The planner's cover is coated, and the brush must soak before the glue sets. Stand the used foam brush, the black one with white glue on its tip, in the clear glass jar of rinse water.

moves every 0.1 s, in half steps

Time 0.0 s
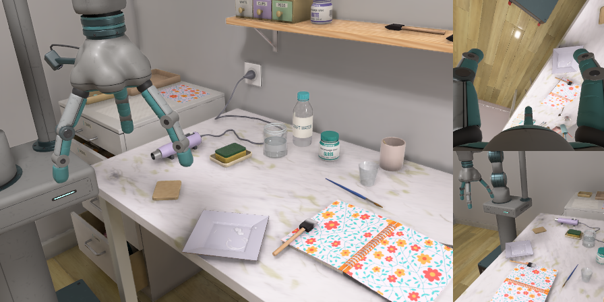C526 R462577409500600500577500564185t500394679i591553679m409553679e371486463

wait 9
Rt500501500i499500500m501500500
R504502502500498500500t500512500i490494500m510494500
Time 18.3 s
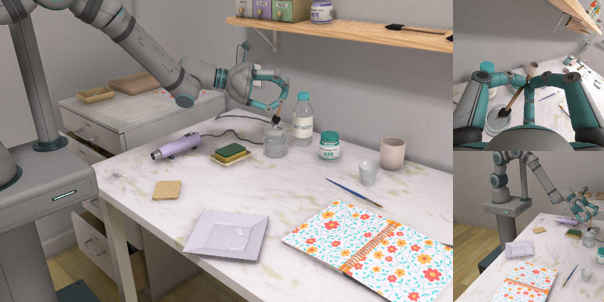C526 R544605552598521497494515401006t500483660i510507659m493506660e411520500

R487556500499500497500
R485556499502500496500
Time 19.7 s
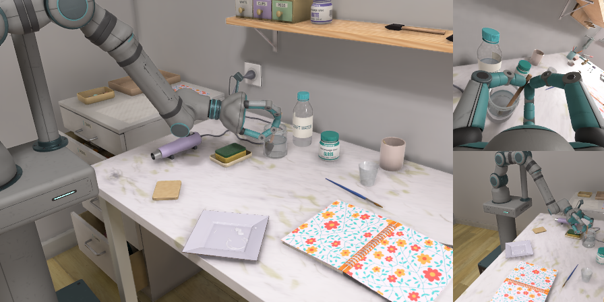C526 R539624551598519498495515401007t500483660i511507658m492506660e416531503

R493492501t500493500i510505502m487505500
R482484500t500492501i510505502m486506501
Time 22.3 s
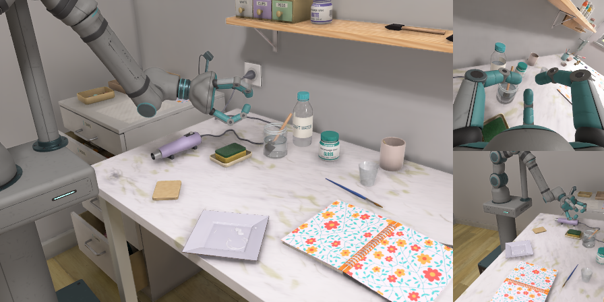C526 R518608552598519498495515401031t500475661i521513660m478512661e400514500

hold
hold
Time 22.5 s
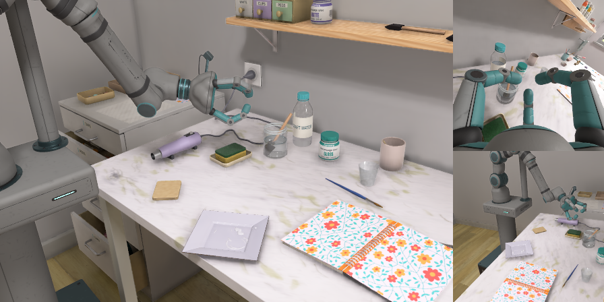C526 R518608552598519498495515401031t500475661i521513660m478512661e400514500

hold
hold
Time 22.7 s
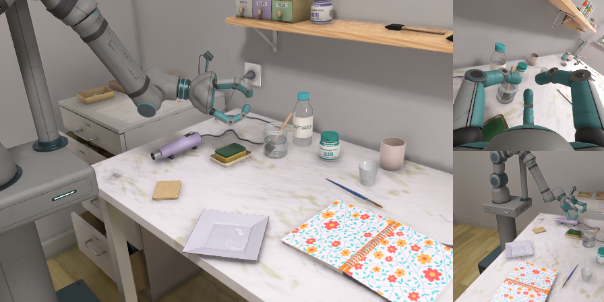C526 R518608552598519498495515401031t500475661i521513660m478512661e400514500

done
